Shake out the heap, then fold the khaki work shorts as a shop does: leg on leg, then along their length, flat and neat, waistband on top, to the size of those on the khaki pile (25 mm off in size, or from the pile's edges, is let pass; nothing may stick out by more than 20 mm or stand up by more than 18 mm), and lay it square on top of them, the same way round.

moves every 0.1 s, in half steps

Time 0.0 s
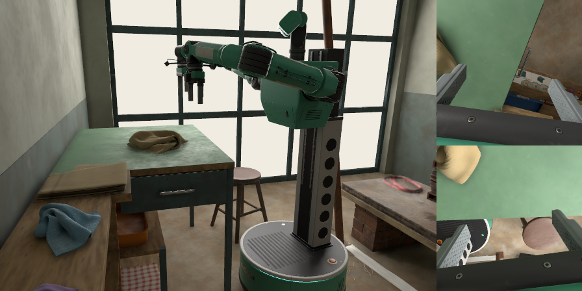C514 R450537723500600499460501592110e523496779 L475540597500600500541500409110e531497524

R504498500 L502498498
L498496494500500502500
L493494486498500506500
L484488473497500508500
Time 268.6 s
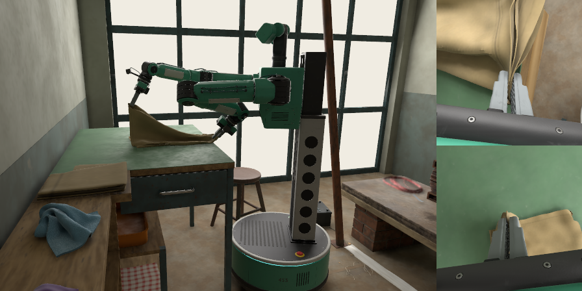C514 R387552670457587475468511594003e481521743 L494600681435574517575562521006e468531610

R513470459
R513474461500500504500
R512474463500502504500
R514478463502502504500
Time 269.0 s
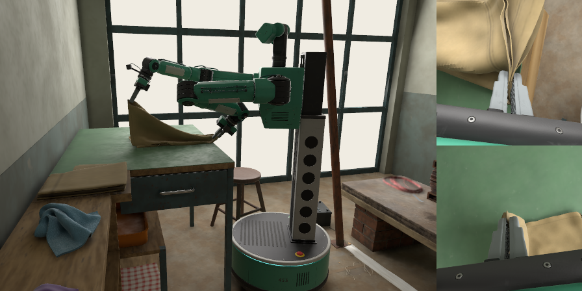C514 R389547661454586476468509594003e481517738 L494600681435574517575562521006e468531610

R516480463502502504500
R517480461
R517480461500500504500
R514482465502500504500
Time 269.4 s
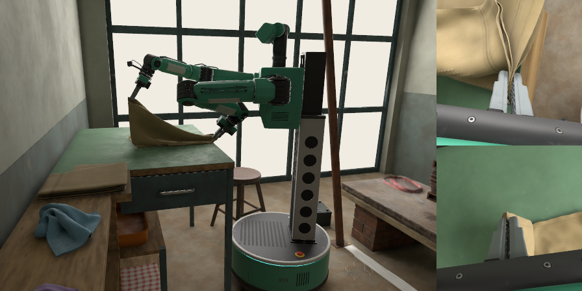C514 R392543653452585477469508595003e481515733 L494600681435574517575562521006e468531610

R514484469502502504500
R512488477
R509492485500500504500
R504494494
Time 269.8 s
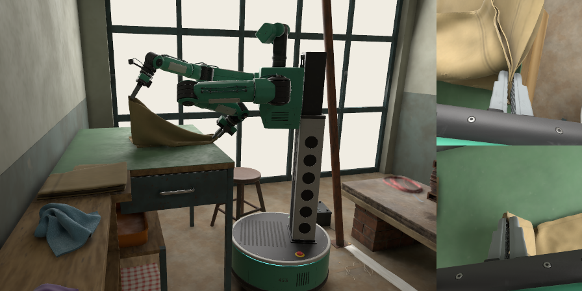C514 R394541648450584479469506595003e482514729 L494600681435574518575562521006e468531610

hold
hold
hold
hold
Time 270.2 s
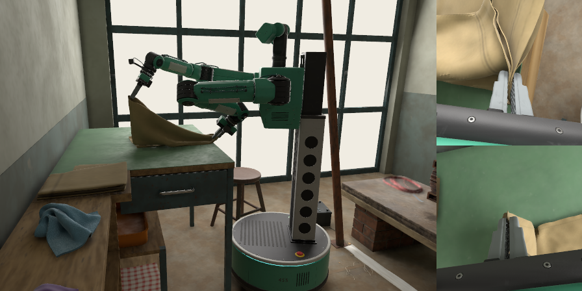C514 R394541648450584478469506595003e482514729 L494600681435574517575562521006e468531610

hold
R504498502
hold
hold
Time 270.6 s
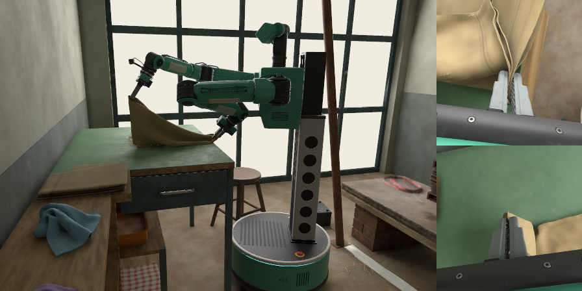C514 R394541648450584478469506595003e482514729 L494600681435574517575562521006e468531610

hold
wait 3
R502498502
R500502504500500498500
R496510506
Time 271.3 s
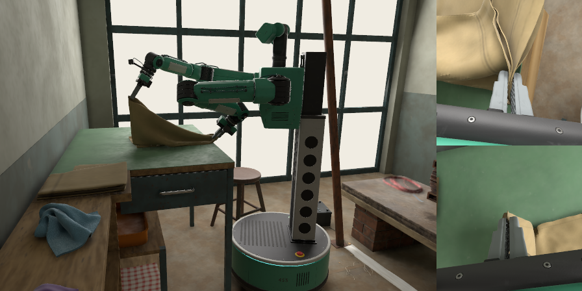C514 R394541648450584479469506595003e482514729 L494600681435574517575562521006e468531610

R489518509500500496500
R485526513e501510492
R483528515500500498500
R483528519500500498500
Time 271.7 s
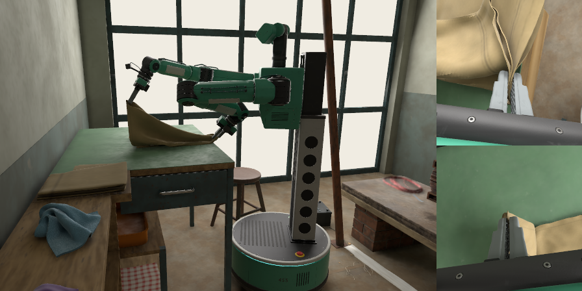C514 R390547651452585479469507595003e481516728 L494600681435574517575562521006e468531610

R485528521498498496500
R486526525498498496500
R484526529
R484526531498500498500
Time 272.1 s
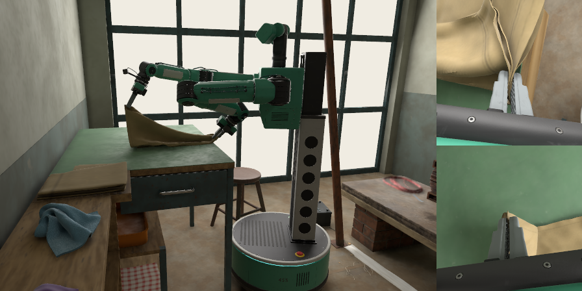C514 R386554656455586477468508594003e481520729 L494600681435574517575562521006e468531610

R484526535498500496500
R484528537500498496500
R484528537500498496500
R486526535
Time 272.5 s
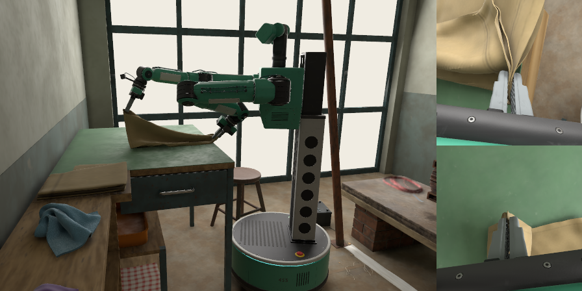C514 R382560663458588476468510594003e481523730 L494600681435574517575562521006e468531610

R488530537498500498500
R489534541498500498500
R487536547500500498500
R489536549500500496500
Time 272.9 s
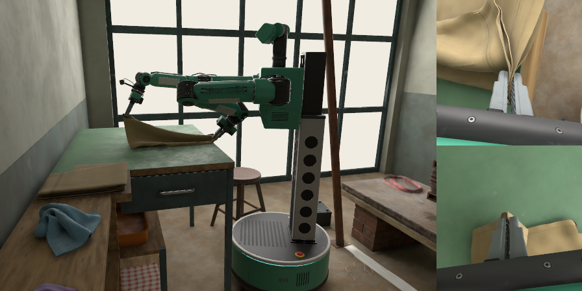C514 R379568672460588476468511594003e480528734 L494600681435574517575562521006e468531610

R491534546
R493530540500500498500
R496524532500500498500
R499514520
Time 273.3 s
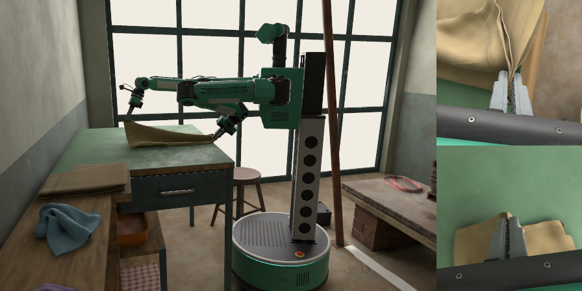C514 R377574680462589475468512594003e481532737 L494600681435574517575562521006e468531610

R501504510
hold
hold
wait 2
R503500508498498498500
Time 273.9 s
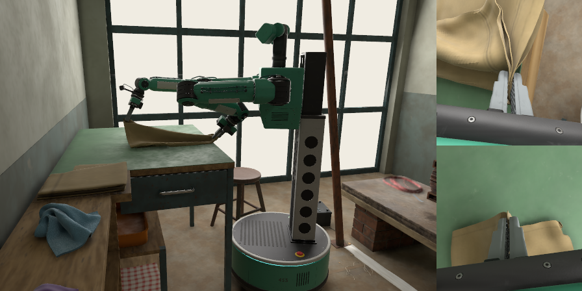C514 R376575681462589476468512594003e481532737 L494600681435574517575562521006e468531610

R503504518496496498500
R504510532496498498500e499506516
R505514542496498498500e502508528
R503516550496498498500e502510528
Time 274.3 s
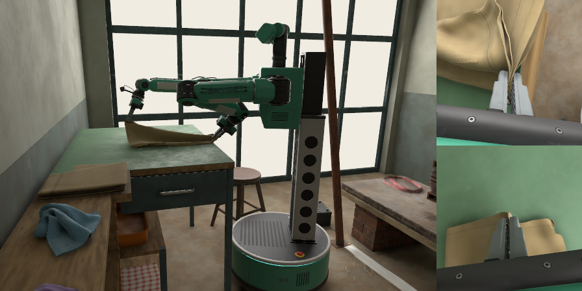C514 R376577687464589473466515593003e481533742 L494600681435574518575562521006e468531610

R503520552494498498500
R501522550494498498500
R501522546496496498500
R499526538496496498500
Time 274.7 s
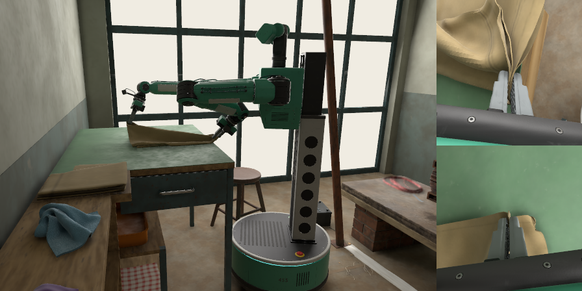C514 R376582697466589469465519592003e482537749 L494600681435574517575562521006e468531610

R500528530494498498500
R498530524494498498500
R498534524494496498500
R499536520494496500500
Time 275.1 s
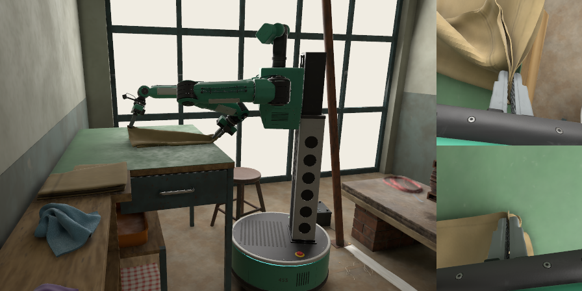C514 R375589703469588464463524590003e482541749 L494600681435574517575562521006e468531610

R499534516494498500500
R499530512494498500500
R499528508494498498500
R500522506494498498500
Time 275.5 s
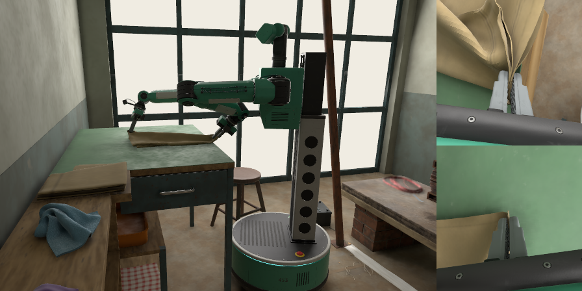C514 R374596706470586459461528588003e482544745 L494600681435574517575562521006e468531610

R502516502494498500500
R504508502
hold
R506496500500500500500
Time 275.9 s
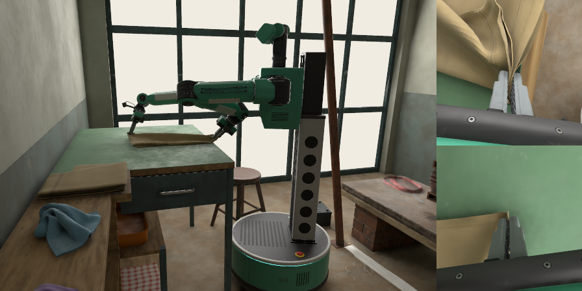C514 R373599706471585456461531587003e482544741 L494600681435574517575562521006e468531610

hold
R508496499
hold
hold
